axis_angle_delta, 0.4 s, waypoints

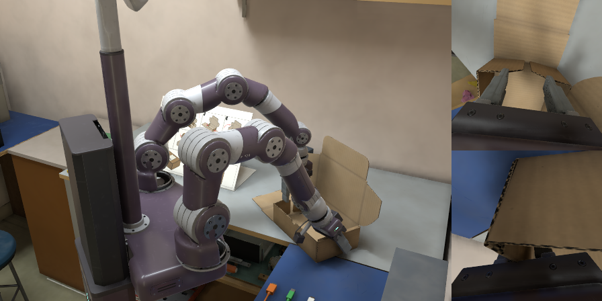R 515 -172 29, 54 -18 -82, -2 97 -22, 24. L 498 60 85, 1 0 -100, 100 1 1, 62. Camera -271 -989 874, 40 81 -44, 90 -44 -1

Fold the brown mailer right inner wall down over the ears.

right position: 0.1 0.0 -1.1; rotation: -0.56 -0.82 0.08 2.3; gripper: 2.9
left position: -0.4 0.0 -1.4; rotation: -0.33 0.92 0.23 0.7; gripper: 6.4
